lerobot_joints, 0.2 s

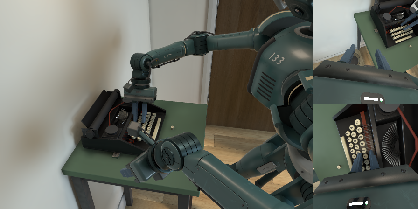R joints 74 20 -76 79 -96 78 -34, 521 -6 857, 1 34 -94, 100 0 1, 21. L joints 112 88 -116 129 -102 42 14, 444 282 944, 60 -36 -71, -53 -85 -1, 60. Torso joints 337. Base. Camera 282 700 1444, 19 -79 -58, -98 -22 -3
{"right_j1.pos": 73.9, "right_j2.pos": 19.8, "right_j3.pos": -76.3, "right_j4.pos": 79.0, "right_j5.pos": -95.9, "right_j6.pos": 78.3, "right_j7.pos": -34.2, "right_grip.pos": 19, "left_j1.pos": 111.8, "left_j2.pos": 88.0, "left_j3.pos": -116.2, "left_j4.pos": 129.0, "left_j5.pos": -102.3, "left_j6.pos": 42.5, "left_j7.pos": 13.7, "left_grip.pos": 54, "t1.pos": 336.7, "forward.pos": 0.0, "left.pos": 0.0, "turn_left.pos": 0.0}

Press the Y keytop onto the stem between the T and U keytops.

{"right_j1.pos": 75.4, "right_j2.pos": 22.2, "right_j3.pos": -73.9, "right_j4.pos": 81.6, "right_j5.pos": -93.4, "right_j6.pos": 79.8, "right_j7.pos": -33.5, "right_grip.pos": 24, "left_j1.pos": 111.7, "left_j2.pos": 87.9, "left_j3.pos": -116.3, "left_j4.pos": 129.0, "left_j5.pos": -102.5, "left_j6.pos": 42.4, "left_j7.pos": 13.9, "left_grip.pos": 54, "t1.pos": 336.9, "forward.pos": 0.1, "left.pos": -0.2, "turn_left.pos": 0.0}
